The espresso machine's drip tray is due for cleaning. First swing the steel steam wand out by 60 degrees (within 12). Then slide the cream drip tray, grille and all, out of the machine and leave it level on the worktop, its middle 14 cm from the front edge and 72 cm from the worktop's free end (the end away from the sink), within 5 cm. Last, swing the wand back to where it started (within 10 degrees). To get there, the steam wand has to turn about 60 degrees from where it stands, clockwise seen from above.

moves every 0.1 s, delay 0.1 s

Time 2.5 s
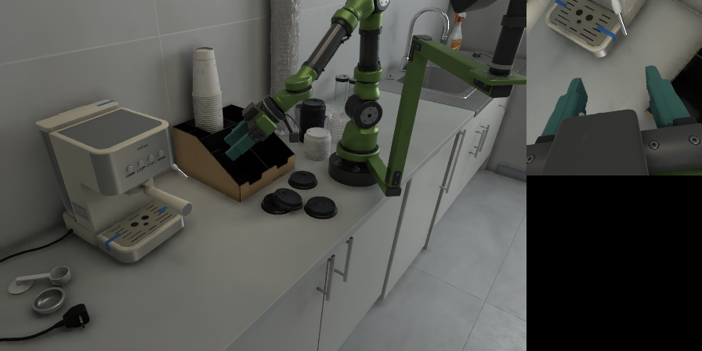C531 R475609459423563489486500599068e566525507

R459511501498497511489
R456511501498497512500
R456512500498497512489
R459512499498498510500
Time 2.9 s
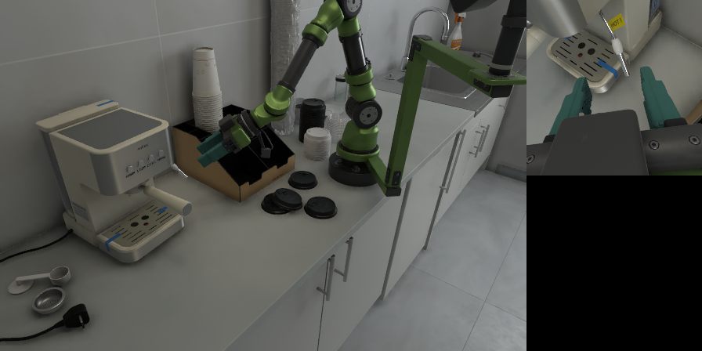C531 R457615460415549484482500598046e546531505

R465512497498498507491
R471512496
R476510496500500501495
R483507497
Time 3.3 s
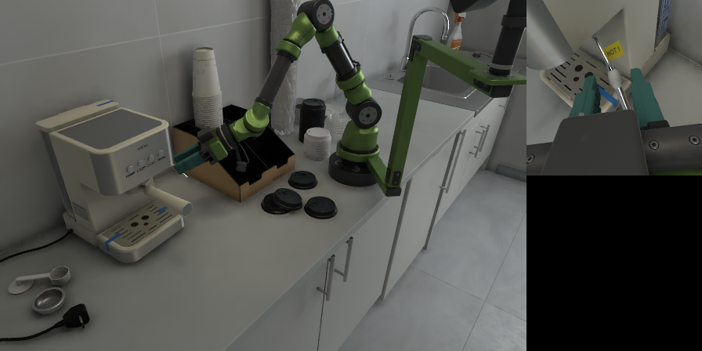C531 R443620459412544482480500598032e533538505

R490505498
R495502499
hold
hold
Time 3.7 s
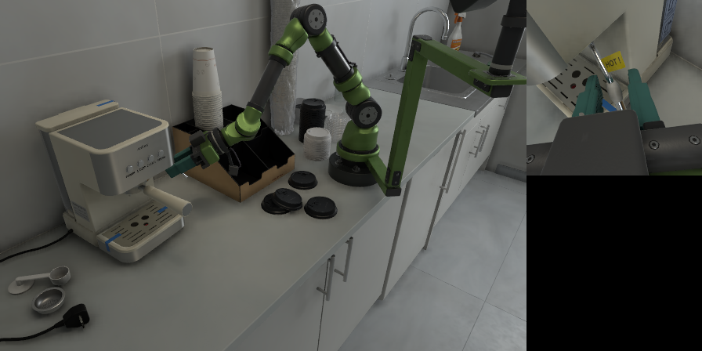C531 R440621458412544482480500598032e530539505

R502500496500504500489
R504500493500509500500
R504500490500512500500
R503500488500513500500
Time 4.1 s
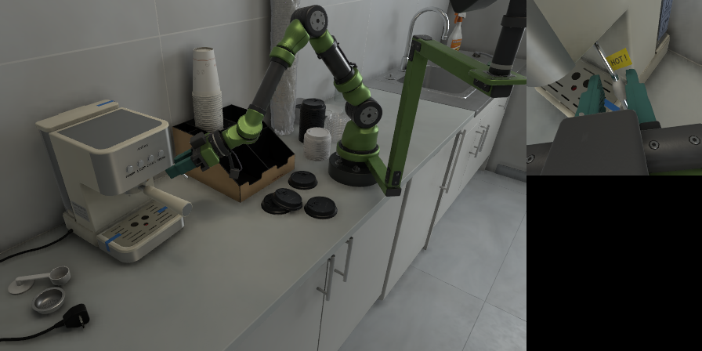C531 R442621456411544493492500600021e531540499

R502499484500513500500
R500499484500513501500
R498499484500513501500
R496500485499513500500
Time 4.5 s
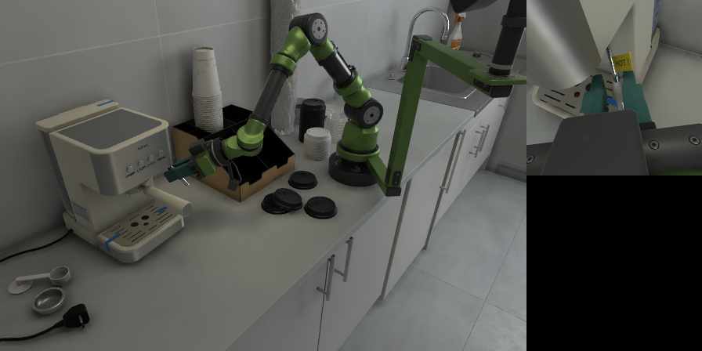C531 R442621451411544512513500599021e529544490

R495500486499511500500
R495499489500509500500
R497499493
R498499496
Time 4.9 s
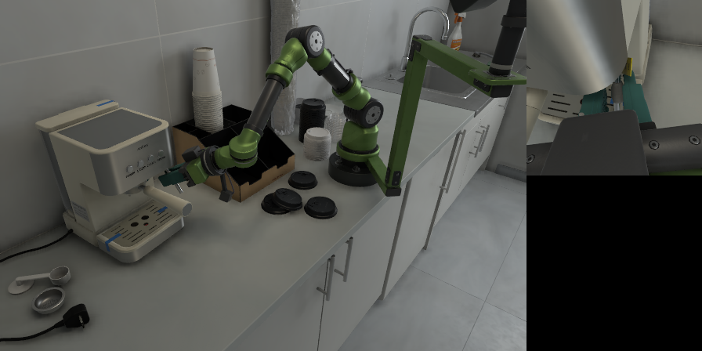C531 R441621447414544524527500596021e527549483

hold
hold
R502504499499501498522
R506510501498504496540
R508517501497506493540
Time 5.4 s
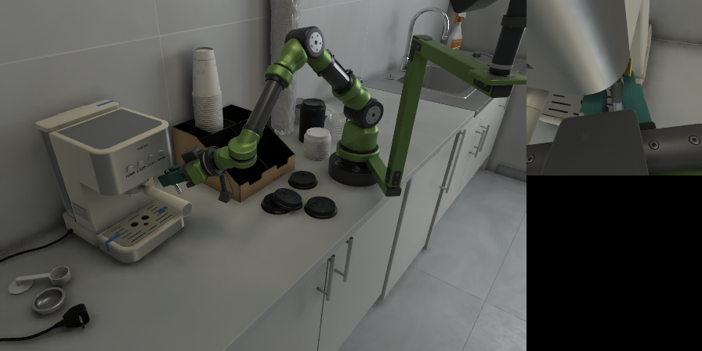C531 R441623447415546525529500596021e526550483

R507520500497507490540
R507521499496508489540
R507521499496509489539
R503519501496509490500
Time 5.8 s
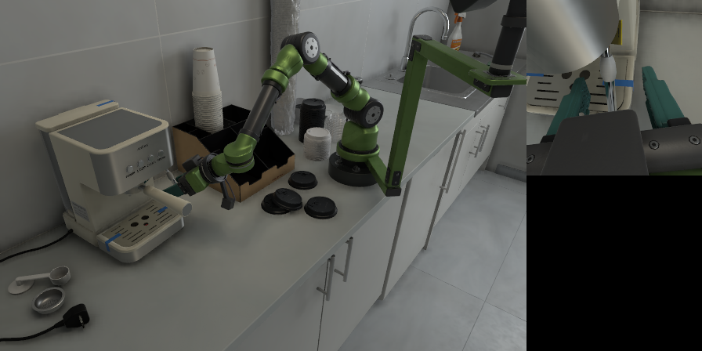C531 R445631447426559532540501592063e523554482

R500518503495508490500
R498516504495507491500
R497514504496506492500
R498513502
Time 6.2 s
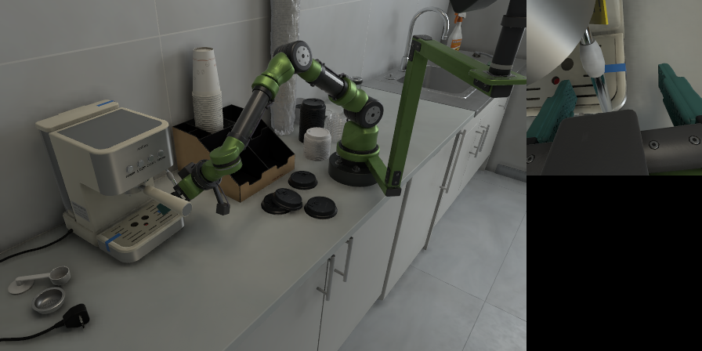C531 R445639448440572535551500586094e518559482

R499511502499501498500
R499508501
R499506500
hold
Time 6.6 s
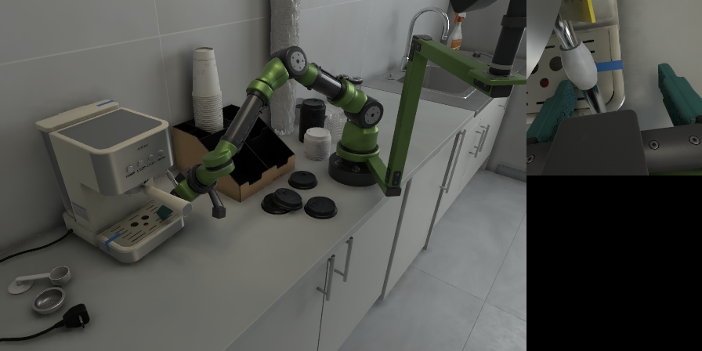C531 R444643449443574535553500585093e517561482

R500504501
hold
hold
R506504498
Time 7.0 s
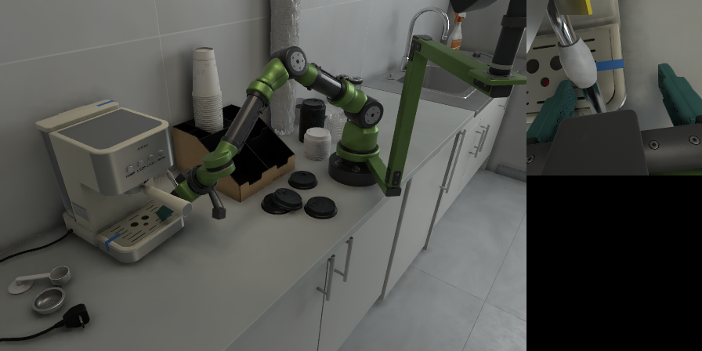C531 R444643448442574535552501585094e517561482

R511505494
R518506489
R524508485
R528509483
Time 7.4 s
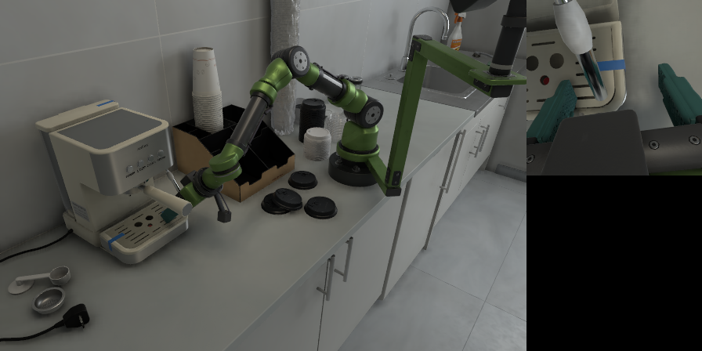C531 R450644444442573535553502585094e519560480

R529508482
R532507480
R533506479
R533506478
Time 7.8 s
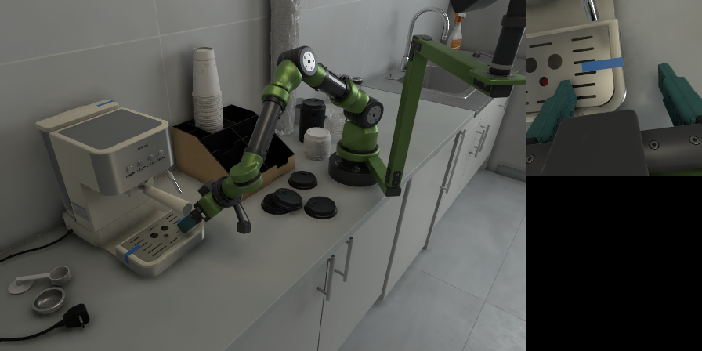C531 R462645436442573535553502585094e523559474

R531506476
R528506473
R525504471e507512481
R524504469
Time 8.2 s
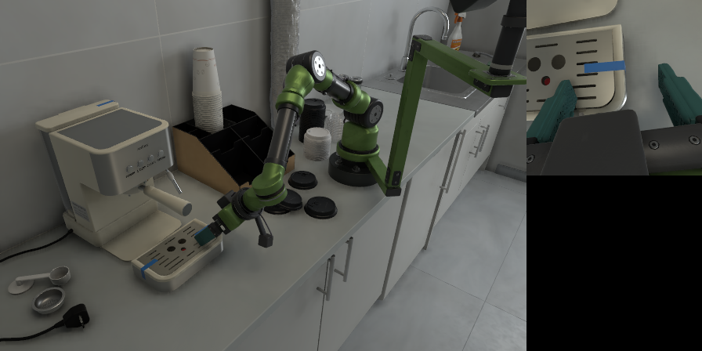C531 R473645424442573535553502585094e527562467

R524504469
R523504470
R521504472
R517505478
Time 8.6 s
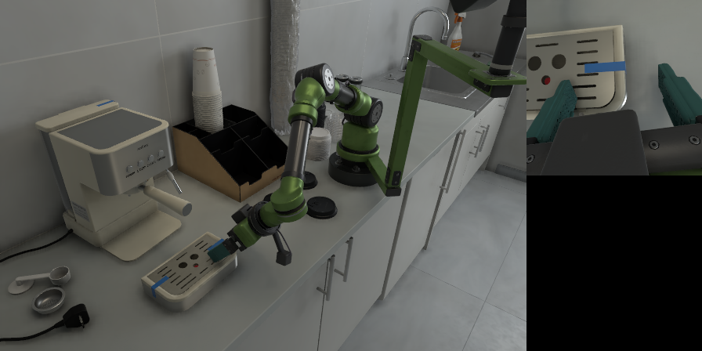C531 R482645411442573535553502585094e532567458

R512505485
R508504492
hold
hold
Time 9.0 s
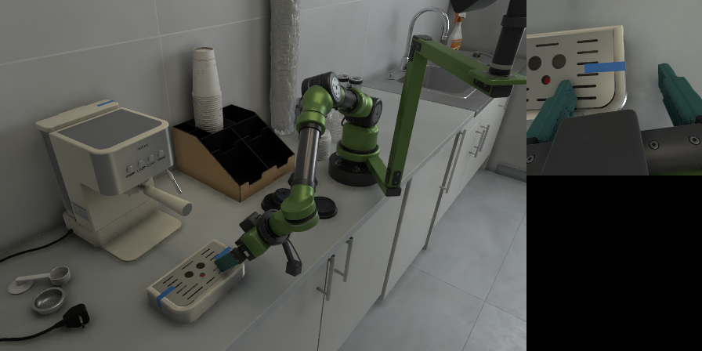C531 R485645407442573535553502585094e534569455

hold
R502498500
R501491501502498499484
R495482509502497502500
R489477520502497504472
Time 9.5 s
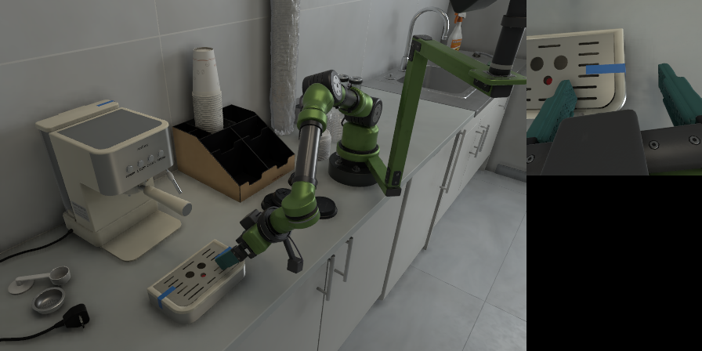C531 R484641409441572535551500586093e535566457

R483476531503496505500e495472525
R479477537504494507476
R477478539504493508500
R475478539504493508496
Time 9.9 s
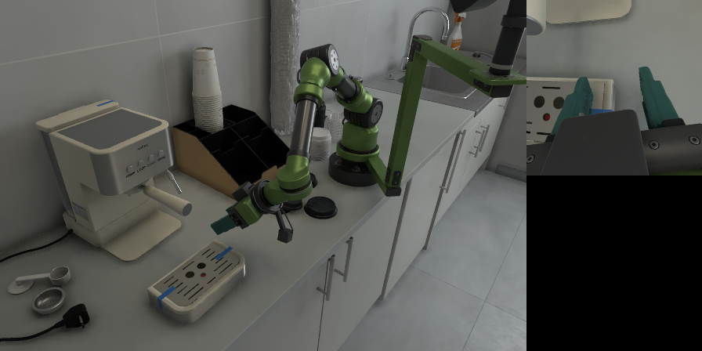C531 R476631424431564533543501590054e534553468

R471478535504493509500
R467478531504493509500
R463478528504493510500
R462479525503493510493
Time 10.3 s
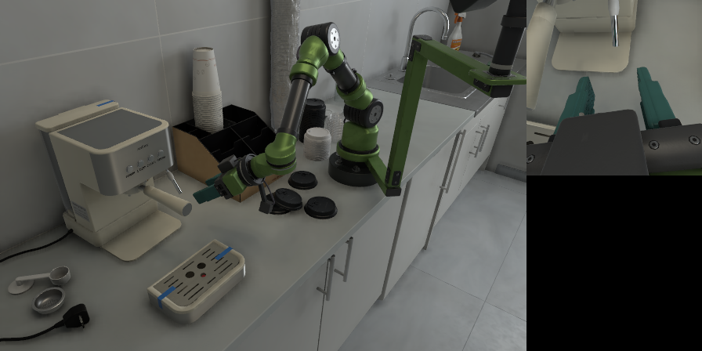C531 R461621439419552528533500594050e535545479

R465486521502495508500
R468495516502496505492
R472503511
R476509508500499501497e485510503
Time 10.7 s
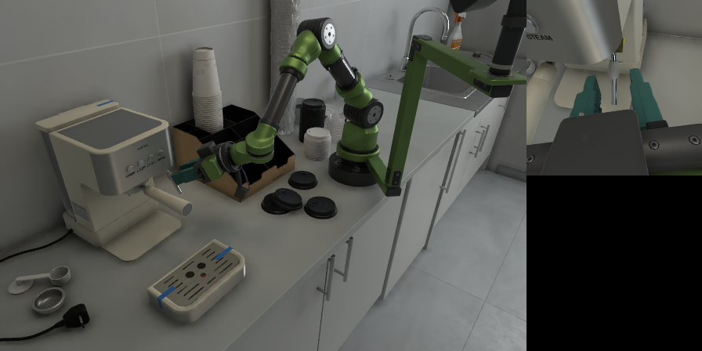C531 R447618446414544524527500596035e532545483

R482509505
R487507503
R493503501
hold
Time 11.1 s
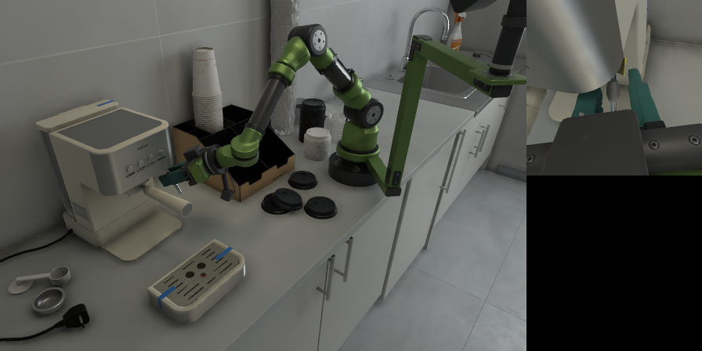C531 R441621448413544524527500596032e528548483

hold
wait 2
R502500503500496500489
R503500507500492500500
R502500511500489500500
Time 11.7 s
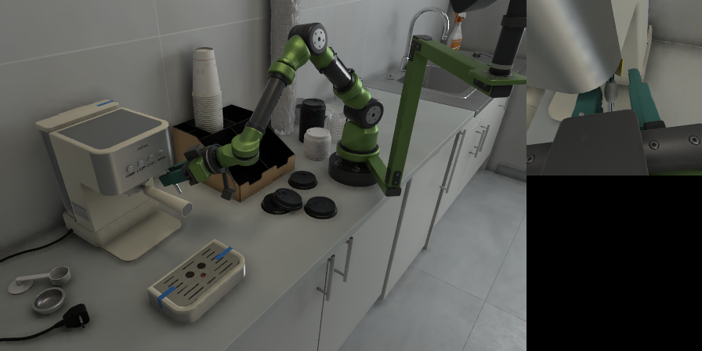C531 R442621449412544518521500598032e529546486

R501500512500487500500
R499500517501487500500
R497500518501487500500
R494500517500487500500
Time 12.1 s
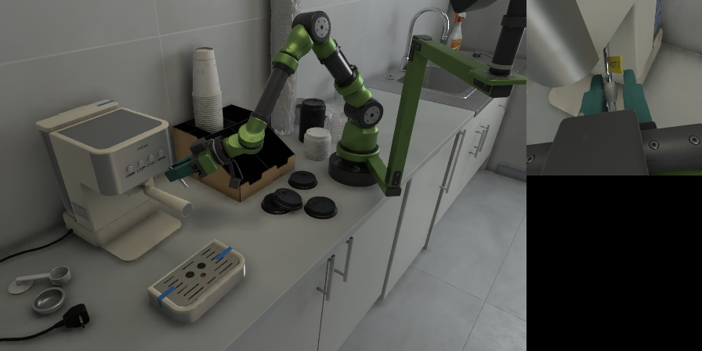C531 R442621454410544499499500600022e532541494

R493500516500488500500
R492500514500489500500
R492500512500491500500
R494500509
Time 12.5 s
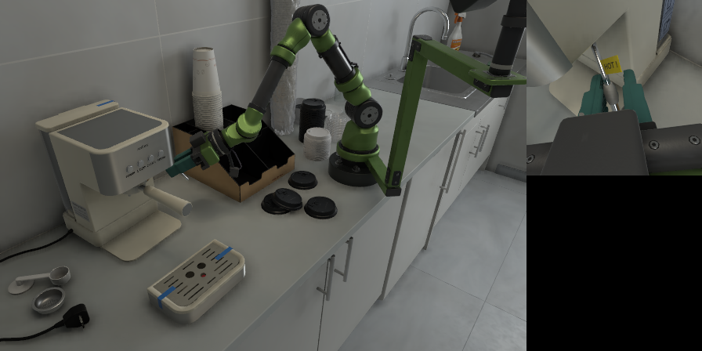C531 R440621458412544482480500598022e532539503

R496500506500500501500
hold
hold
R503497505500502500540
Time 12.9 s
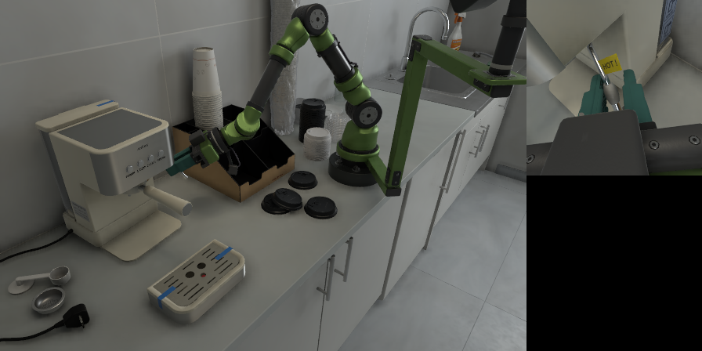C531 R440621459412544481479500598022e531539504

R511493506500501500540
R523486507500501500540
R533482505500501500540
R536481505500500500540
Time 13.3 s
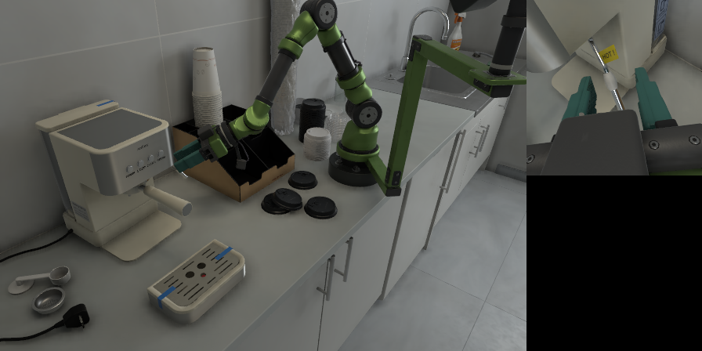C531 R450616461412544482480500598060e541533505

R535481505500500500534
R528486504
R518491502
R508495501
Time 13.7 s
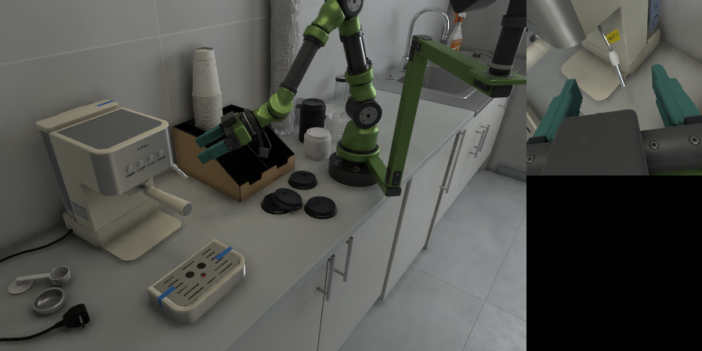C531 R462610462412544482480500598094e554528506

hold
hold
R500500500
hold
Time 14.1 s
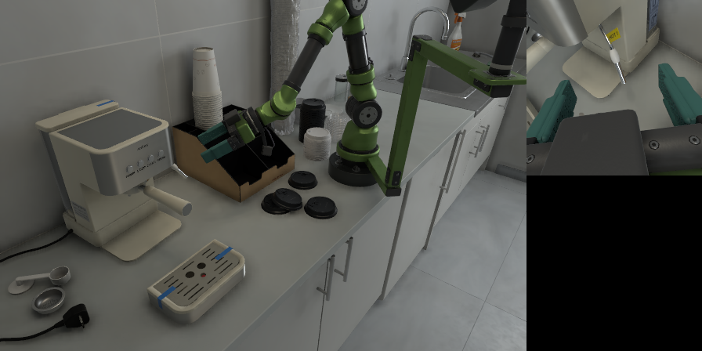C531 R463609462412544482480500598094e555528506

hold
hold
hold
hold
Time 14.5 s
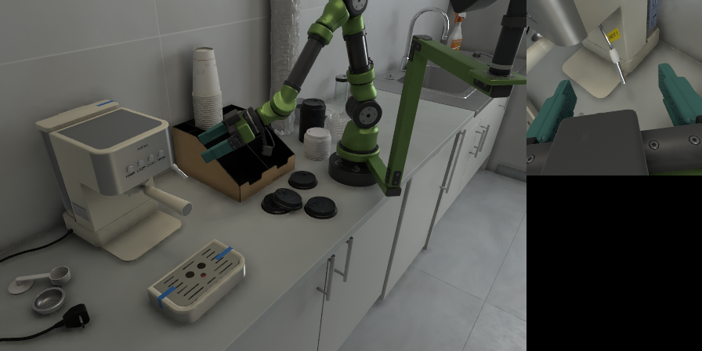C531 R463609462412544482480500598094e555528506

hold
hold
hold
hold
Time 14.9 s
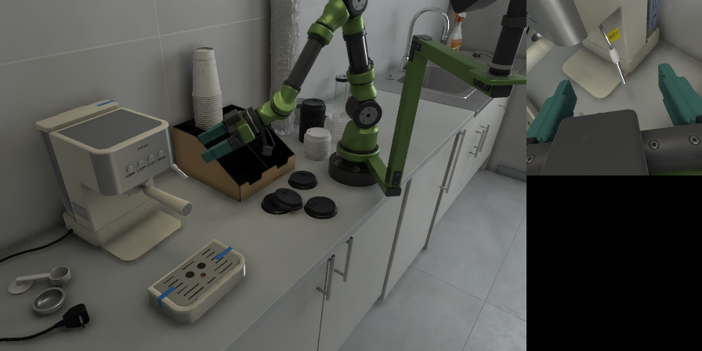C531 R463609462412544482480500598094e555528506

done
